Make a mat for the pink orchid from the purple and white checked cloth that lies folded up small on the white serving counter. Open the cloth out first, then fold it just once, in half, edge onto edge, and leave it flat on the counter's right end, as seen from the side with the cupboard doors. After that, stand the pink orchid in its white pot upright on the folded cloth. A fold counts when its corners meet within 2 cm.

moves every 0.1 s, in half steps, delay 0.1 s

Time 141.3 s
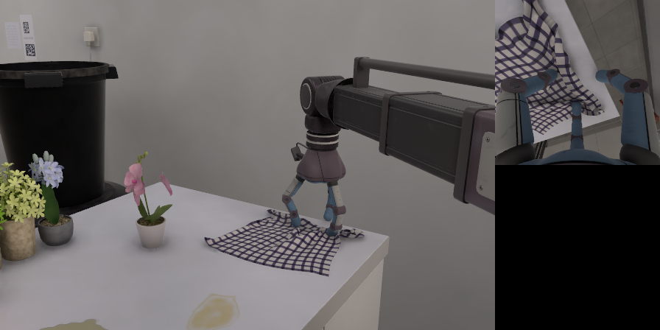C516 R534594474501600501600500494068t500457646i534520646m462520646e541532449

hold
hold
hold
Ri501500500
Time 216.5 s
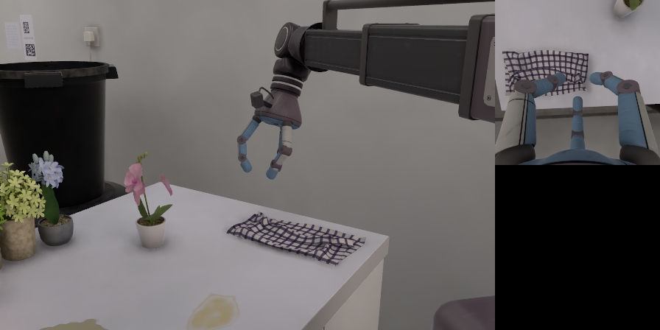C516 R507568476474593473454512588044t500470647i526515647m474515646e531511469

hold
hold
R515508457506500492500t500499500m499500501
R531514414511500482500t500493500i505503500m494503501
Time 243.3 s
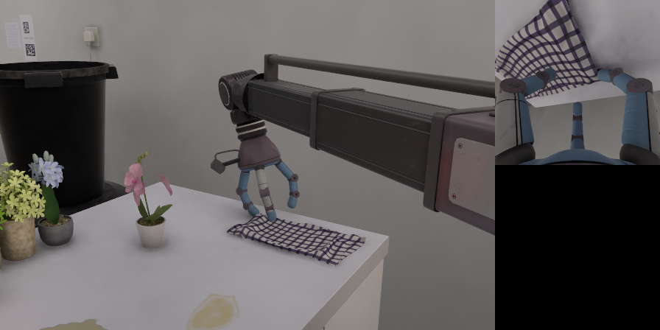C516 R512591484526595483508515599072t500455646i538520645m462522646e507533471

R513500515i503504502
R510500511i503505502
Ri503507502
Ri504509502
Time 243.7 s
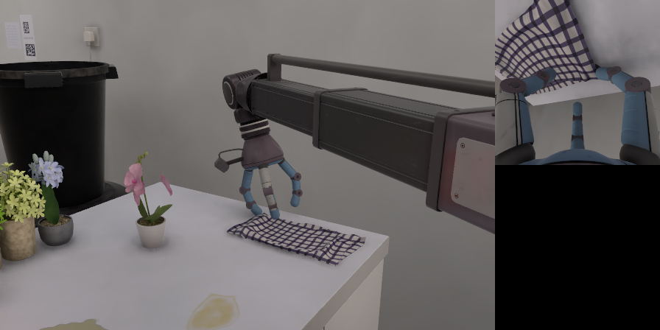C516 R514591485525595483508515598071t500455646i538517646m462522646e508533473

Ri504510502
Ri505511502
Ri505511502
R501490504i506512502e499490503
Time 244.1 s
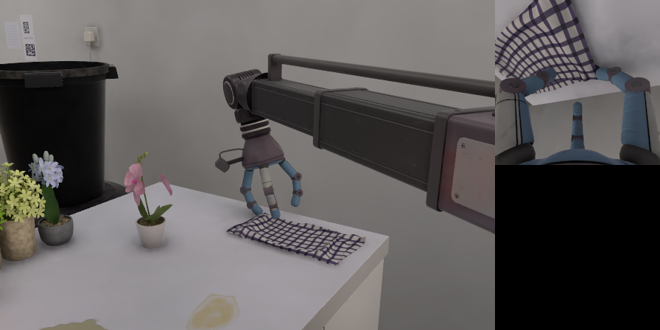C516 R514591485525595483508515598072t500455646i537519646m462522646e508533473

R501474504i506513502e499474503
R501454504i507512502e497458505
R500438500i502502500e494448506
R499430498i498494499e492446507
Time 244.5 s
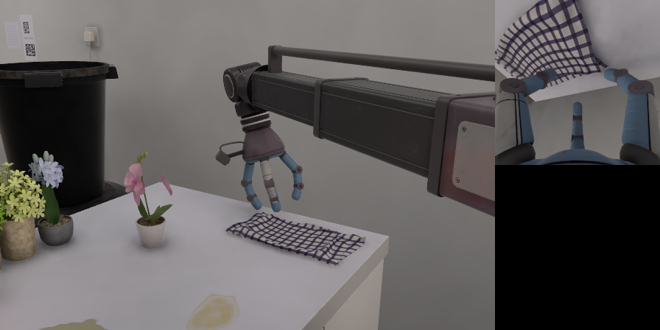C516 R514585486526595483509516598079t500455646i543531648m462522646e508527473

R500432500i496492498e495446504
R501436502i497494499e499446503
R500442500e504446499
R500456500e508454498
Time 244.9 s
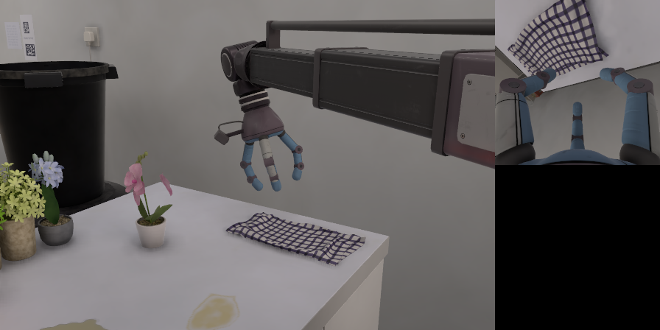C516 R514575486527595482509516598074t500455646i539523647m462522646e507516474

hold
hold
hold
hold
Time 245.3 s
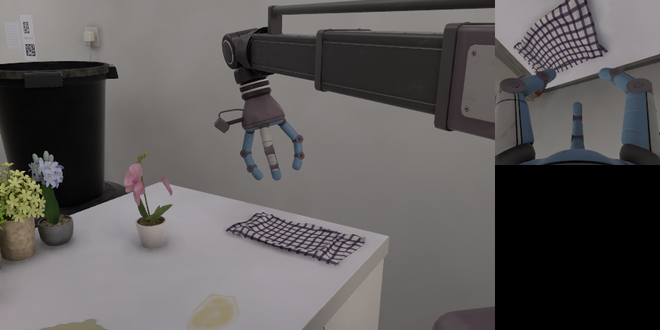C516 R514572486526595483508515598074t500455646i539523647m462522646e508513473

hold
R499504477499488509500
R496508455500474519500
R496510436498464526500
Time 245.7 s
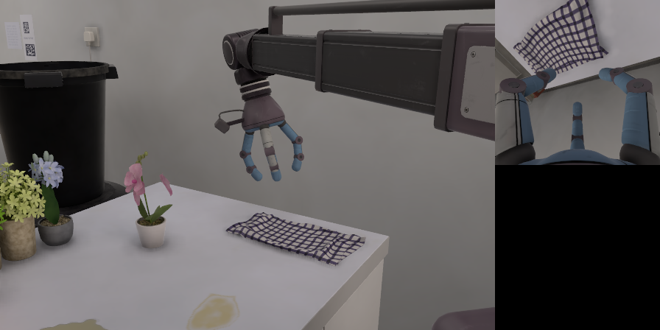C516 R514572483523596484501516599074t500455646i539523647m462522646e510513469

R495508434499462528500
R494508437499462528500
R495506439501464527500
R494504437501464527500
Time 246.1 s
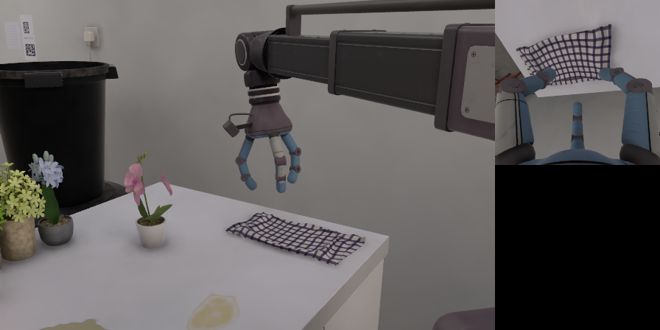C516 R512574471510599487476515596074t500455646i539523647m462522646e516513456

R494502437499464528500
R494502437499462528500
R496500442498464526500
R497498459499476517500
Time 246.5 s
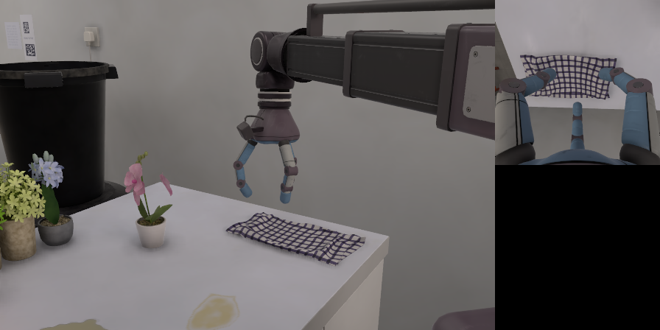C516 R511574460496599488452509587074t500455646i539523647m462522646e523513444

hold
hold
hold
hold
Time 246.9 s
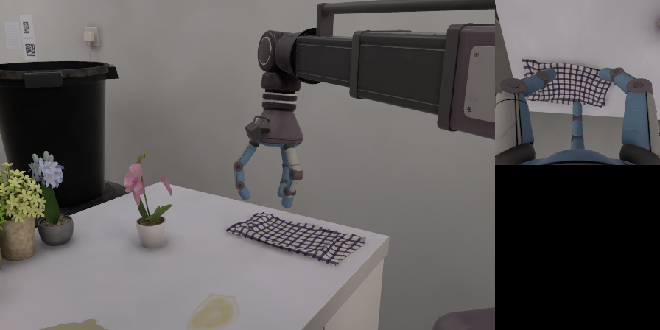C516 R510574457493599487448507585074t500455646i539523647m462522646e525513442

hold
R479502482513498506500
R457502466525496513500
R441498448535494518500
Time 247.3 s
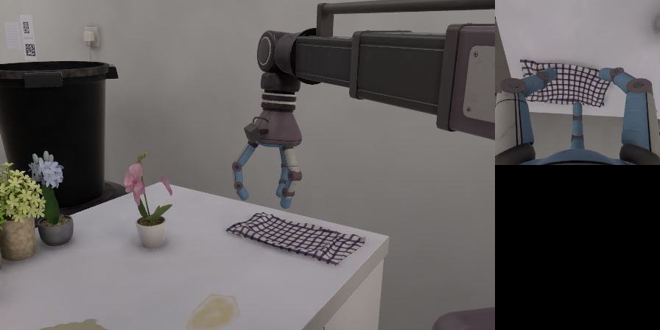C516 R507574455490599493447500585074t500455646i539523647m462522646e524513436

R438492447538494519500
R437488449538496519500
R438482451538496519500
R437476449538496519500
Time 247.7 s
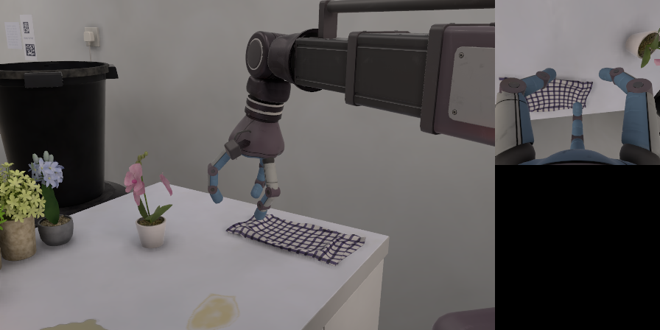C516 R495572446478596516446475580074t500455646i539523647m462522646e521513415

R439472449538494519500
R439466450538494519500
R439462450538494519500
R438456451538494519500
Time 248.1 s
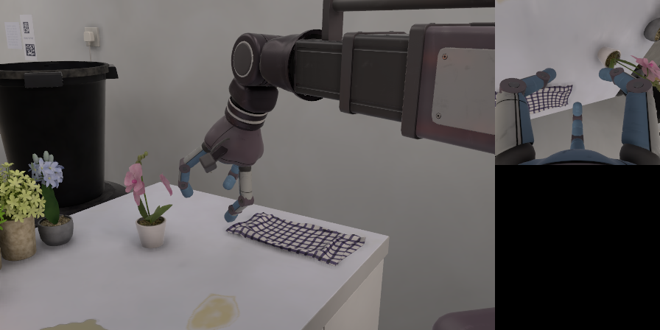C516 R484567438467587537447451569074t500455646i539523647m462522646e519513395

R442456452535496518500
R460468467523496513500
R480484483511498507500
hold
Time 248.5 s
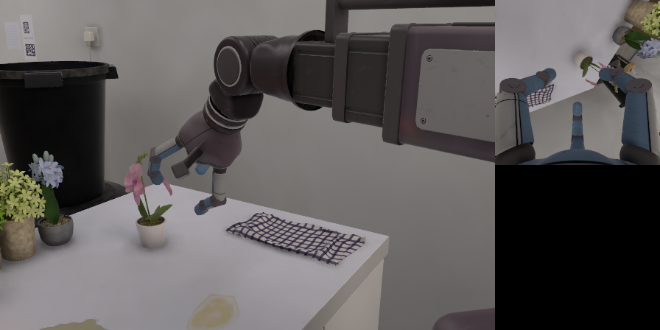C516 R476560432459577549451436559074t500455646i539523647m462522646e517513382

hold
hold
Rt500509500i508504500m492505500
Rt500508501
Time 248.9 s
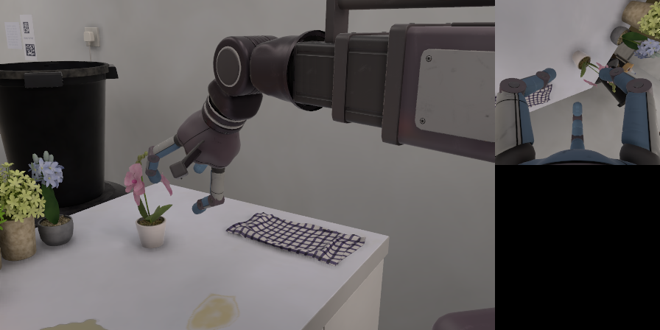C516 R476560432459577549451436559075t500457647i540523647m460523646e517513382

Rt500508500m493504500
Rt500508500i503502500
Rt500509500i501501500
hold
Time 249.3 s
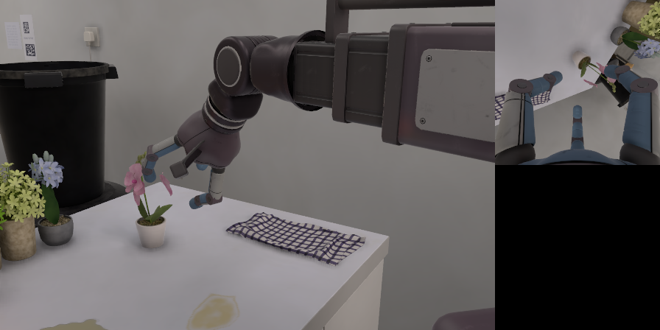C516 R476560432459577549451436559077t500468647i547527647m454527646e517513382

hold
hold
hold
R500502500
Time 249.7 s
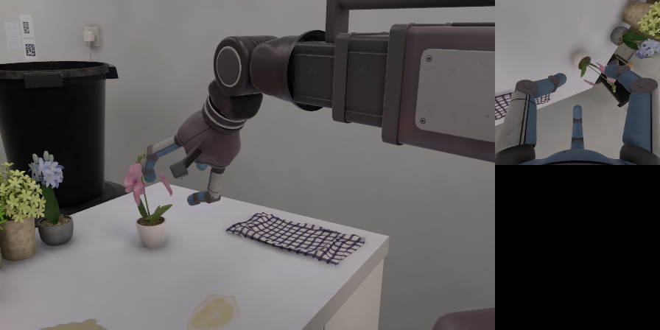C516 R476560432459577549451436559075t500472647i547527647m454527646e517513382

R500512500e500514500
R500528500e500530500
R500548500e499542503
R500562500e497552505
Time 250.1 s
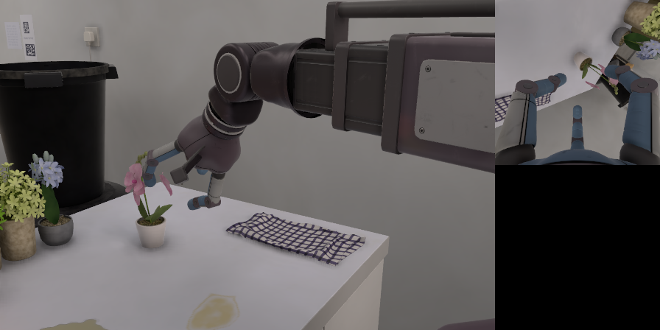C516 R476564432459577549451436559075t500472647i547527647m454527646e517517382

R501566502e496554506
R501564502e497554503
R500562500e499554503
R500562500e498554501
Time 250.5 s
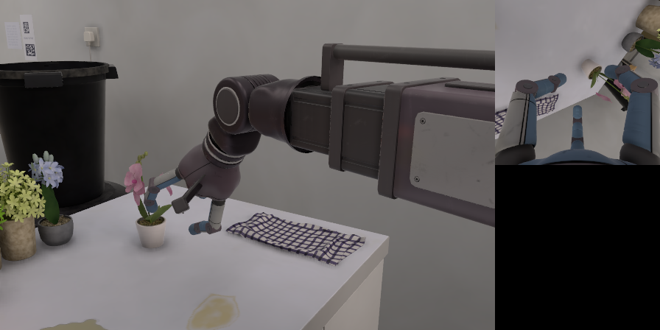C516 R476577432460578548450437560075t500472647i547527647m454527646e517527383

R500560500e500554500
R500560500e500554500
R502558499e501554497
R500550500e504554494
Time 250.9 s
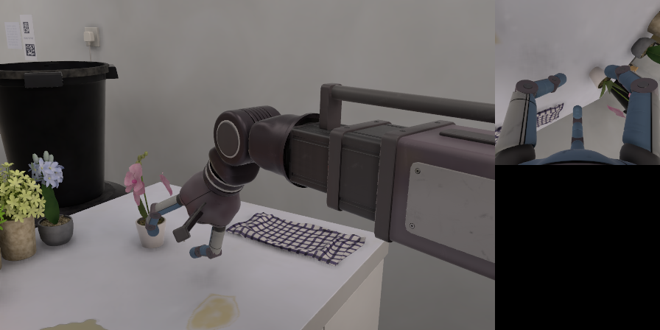C516 R476586432460578548450437559075t500472647i547527647m454527646e517537383

R500534500e504540494
Re503520497
hold
hold
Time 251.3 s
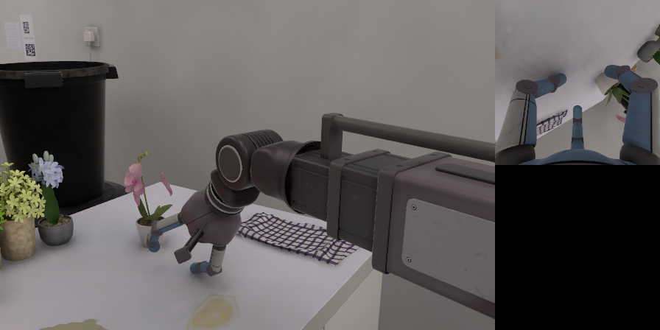C516 R476589432459577549451436559075t500472647i547527647m454527646e517542382

hold
hold
hold
R482500523
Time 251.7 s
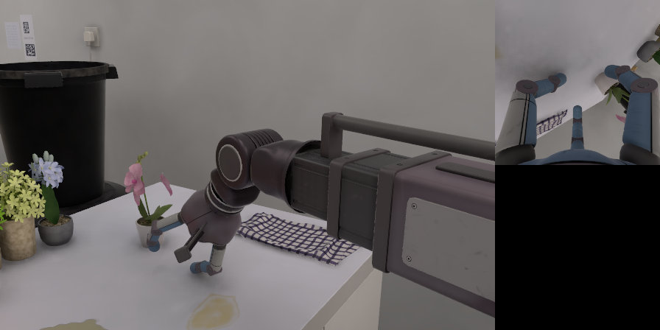C516 R476589432459577549451436559075t500472647i547527647m454527646e517542382

R464500543
R449502563
R447502564
R447500564
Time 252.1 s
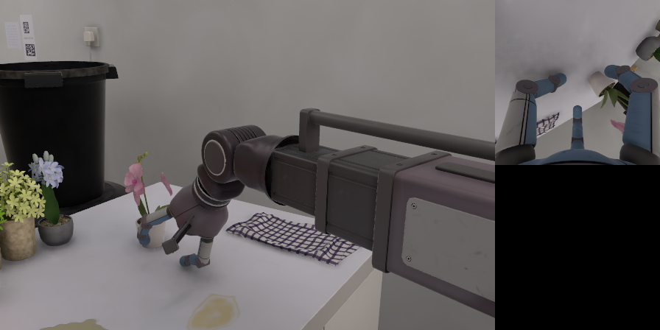C516 R468590441459577549451436559075t500472647i547527647m454527646e509542392

R450500561
R457500550
R468500538
R475498527
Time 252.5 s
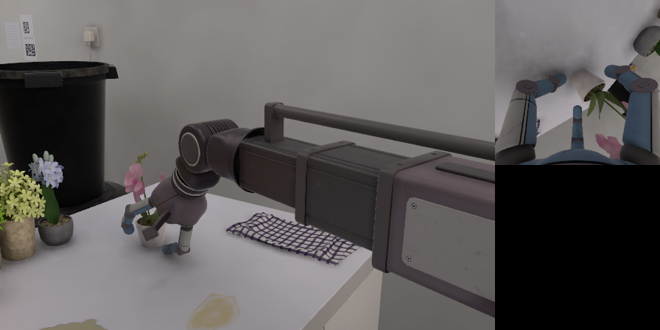C516 R460590451459577549451436559075t500472647i547527647m454527646e502542401

R480500523
R487500517
hold
hold
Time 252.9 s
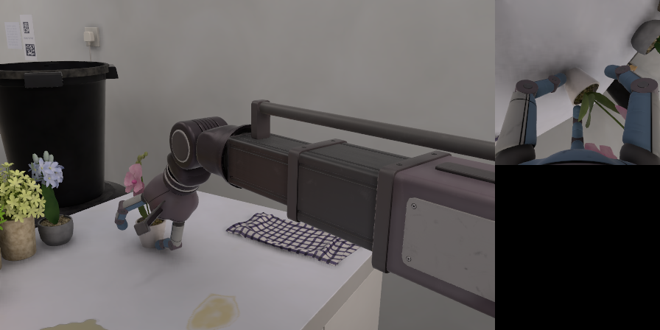C516 R458590454459577549451436559075t500472647i547527647m454527646e499542404

hold
R500500500i491495500m509495500
Ri491495501m508495501
Ri493496502m506497502
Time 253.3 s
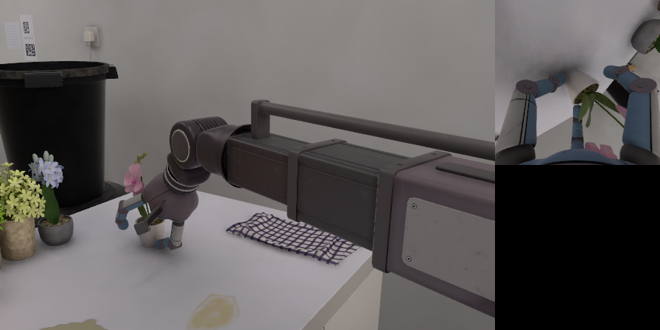C516 R458589454459577549451436559067t500472647i541524647m459524647e499542404

Ri494497502m505497502
Ri493496502m505497503
Ri492495501
Ri491495500m505497502
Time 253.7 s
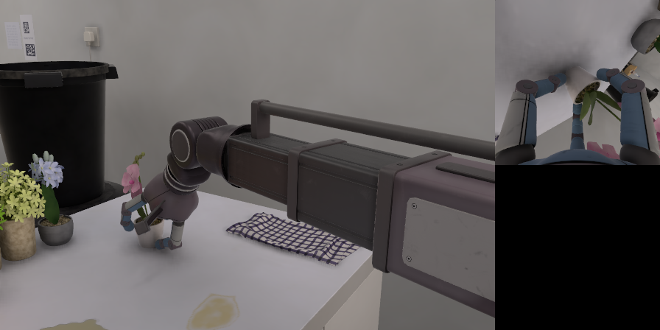C516 R458589454459577549451436559059t500472647i535520650m462522650e499542404

Ri490494499m508495501
hold
Rm508497500
Rt500500499i490496499m506499500
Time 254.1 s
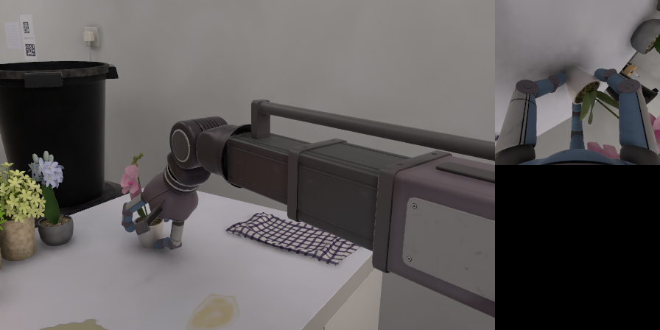C516 R457589454459577549451436559056t500472647i534519650m465519651e499542404

Rm504501500
Rm503501500
Rt500502500i490495498
hold
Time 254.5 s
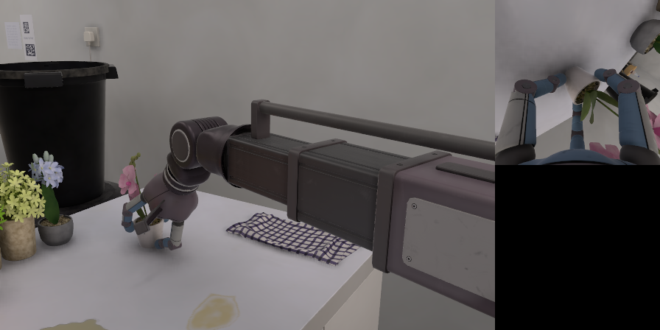C516 R457589454458577549451436559056t500472646i534519650m465520651e499542404

hold
hold
Rt500502500
Ri491494498
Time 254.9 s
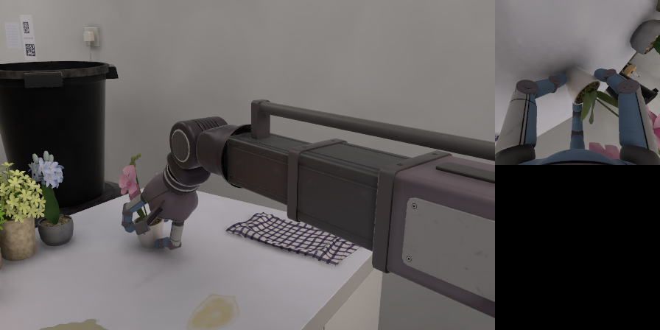C516 R457589454459577549451436559055t500473647i534519650m465520651e499542404

hold
hold
hold
hold
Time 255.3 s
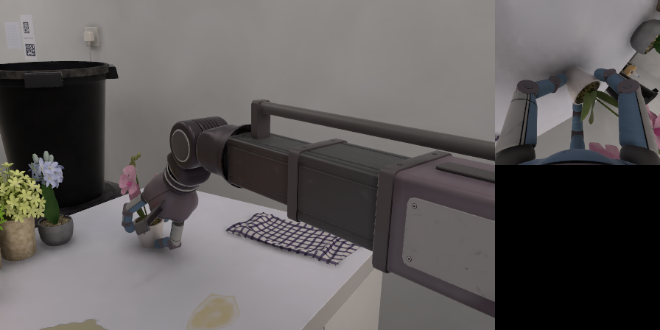C516 R457589454459577549451436559055t500473647i534518650m465520651e499542404

R501496502
R501482502e500484500
R501466502e500466500
R500454500e499454498
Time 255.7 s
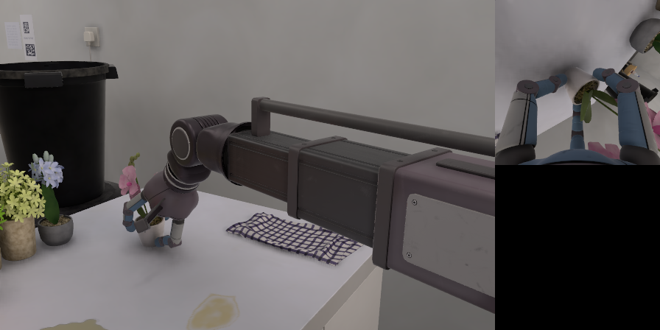C516 R458587454459577549451436559054t500473647i533516650m465520651e499540404

R499454498e499456498
R499470498e499472498
Rt500499500
Ri496500499
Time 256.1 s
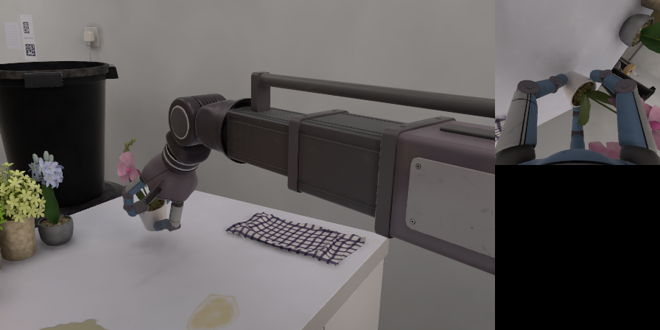C516 R458581454459577549451436559050t500474647i529514649m465520651e499534404

hold
Rm504499500
hold
hold
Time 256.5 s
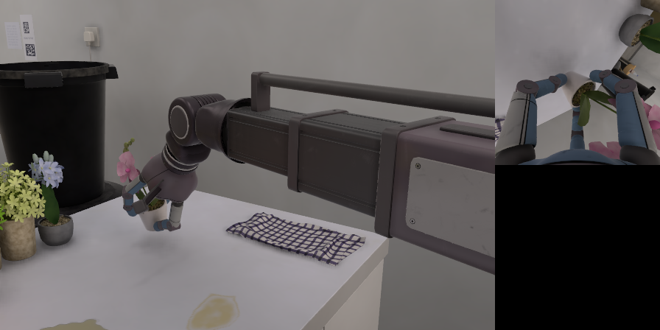C516 R458581454459577549451436559051t500473647i529513649m465520652e499534404

R509500501
R520500504
R539500504
R554498505
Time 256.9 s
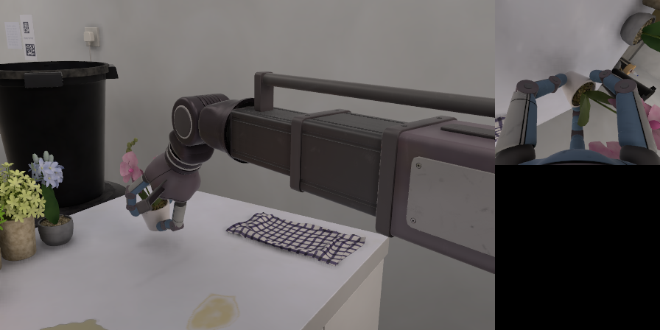C516 R462581454459577549451436559051t500473647i529513649m465520652e501534404

R570498507
R576498509
R583500510
R585500510
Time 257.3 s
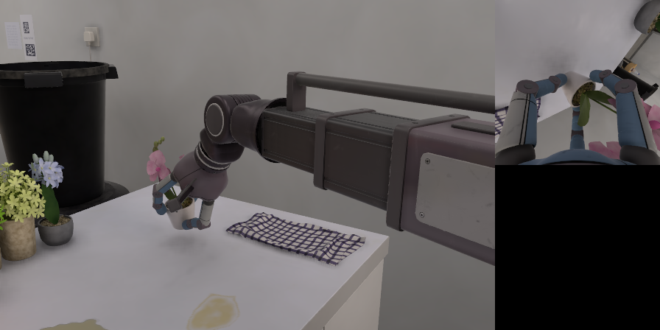C516 R476581456459577549451436559051t500473647i529513649m465520652e513534405

R587500509
R585500510
R585500510
R585500510
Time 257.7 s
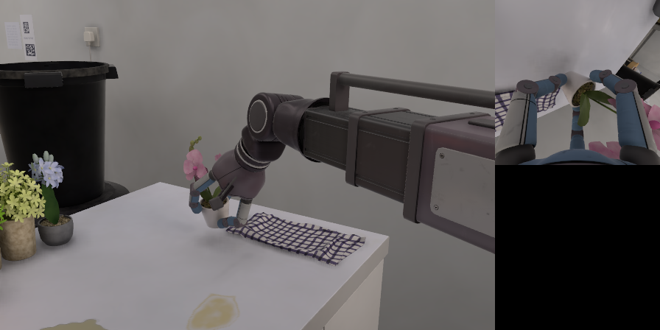C516 R489581457459577549451436559051t500473647i529513649m465520652e527534405

R585500510
R585500510
R585500510
R585500510
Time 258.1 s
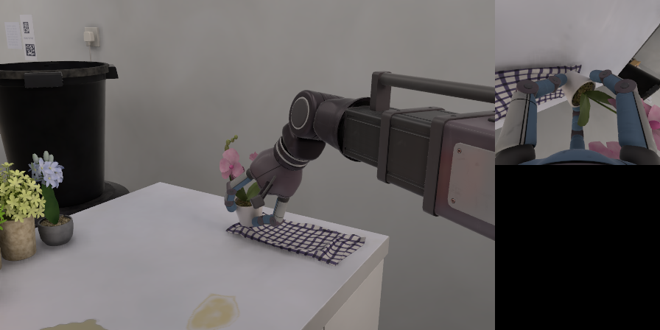C516 R504581459459577549451436559051t500473647i529513649m465520652e540534406

R581500509
R574500507
R561500505
R546500506
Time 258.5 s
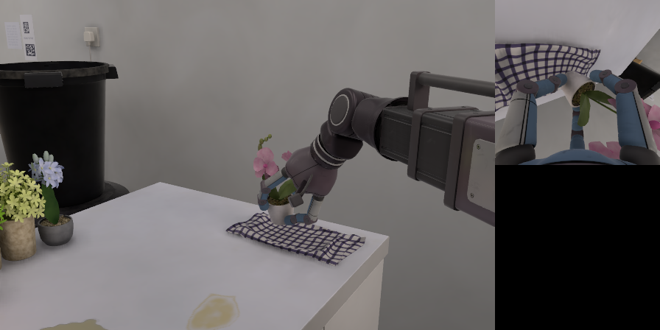C516 R518581460459577549451436559051t500473647i529513649m465520652e551534406

R528500503
hold
hold
hold
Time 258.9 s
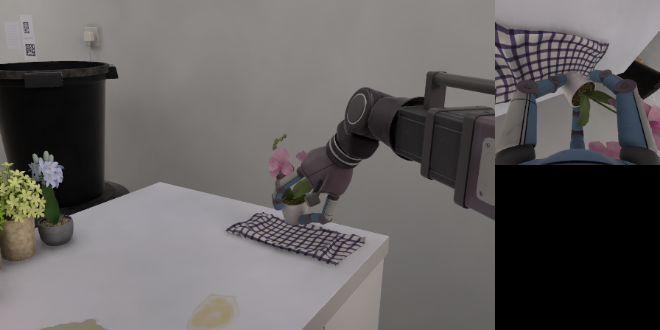C516 R522581461459577549451436559051t500473647i529513649m465520652e554534407

R498502501493500504500
R498506501485500511500
R498506501478500516500
R498506501478500516500
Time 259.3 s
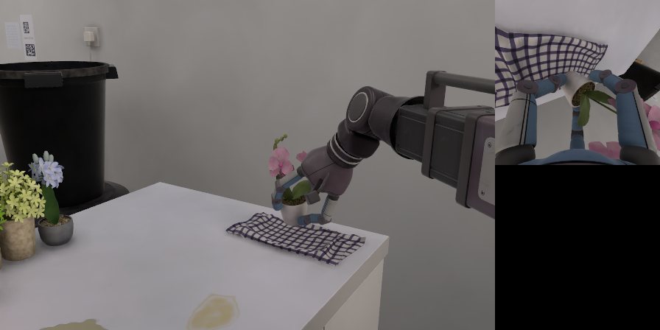C516 R521582461454578542455438565051t500473647i529513649m465520652e556534410

R498502501484500509500
hold
R500500500
R502500499500500500500
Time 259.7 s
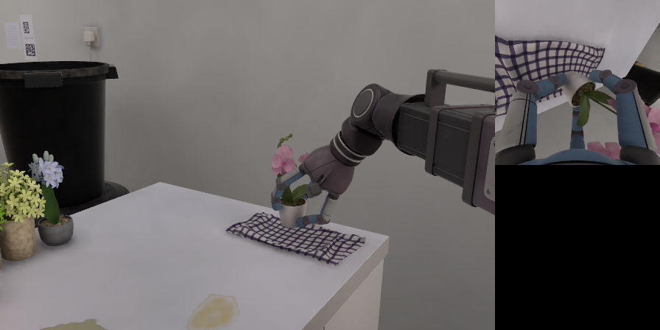C516 R521582461451579538457440568051t500473647i529513649m465520652e557534413

hold
hold
R500508500e500510500
R500522500e500522500
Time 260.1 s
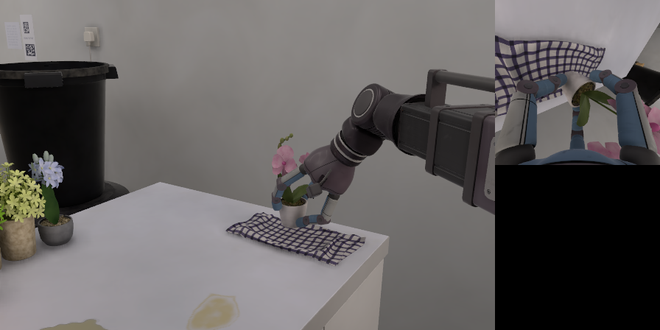C516 R521583461451579538457440568051t500473647i529513649m465520652e557534413

R500532500e500532500
R500528500e500528500
hold
R500502500
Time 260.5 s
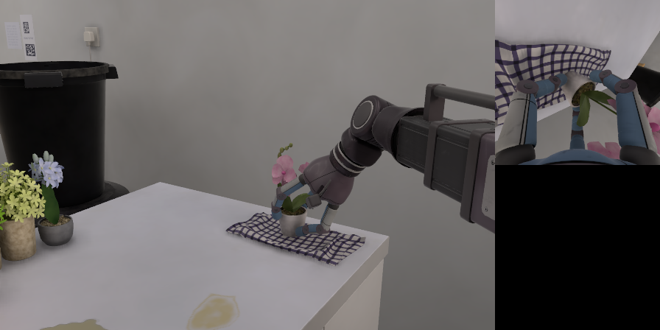C516 R521587461451579538457440568051t500473647i529513649m465520652e557539413

hold
hold
hold
hold
